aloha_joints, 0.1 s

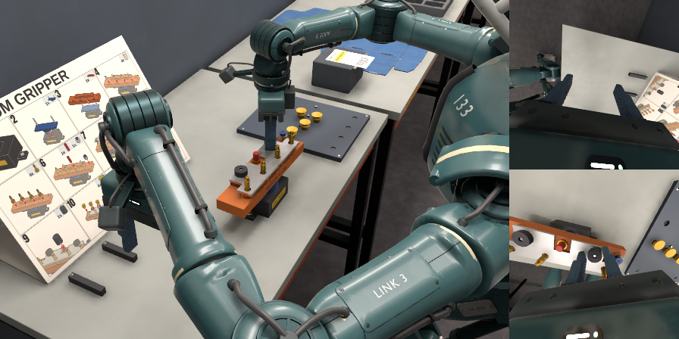R joints 88 22 -83 92 -91 97 -137, 467 -57 100, 0 0 -100, 45 -89 0, 31. L joints 89 67 -71 102 92 -108 -56, 435 362 171, 1 1 -100, 100 -2 1, 76. Torso joints 258. Base. Camera 76 758 699, 37 -71 -60, -89 -46 0
[1.558, 1.171, -1.241, 1.778, 1.614, -1.882, -0.981, 0.69, 1.544, 0.390, -1.452, 1.603, -1.591, 1.686, -2.395, 0.28, 0.258, 0.000, 0.000, 0.000]

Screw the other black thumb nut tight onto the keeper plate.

[1.558, 1.171, -1.241, 1.778, 1.613, -1.882, -0.982, 0.69, 1.543, 0.392, -1.451, 1.601, -1.586, 1.683, -2.826, 0.18, 0.258, 0.000, 0.000, 0.000]
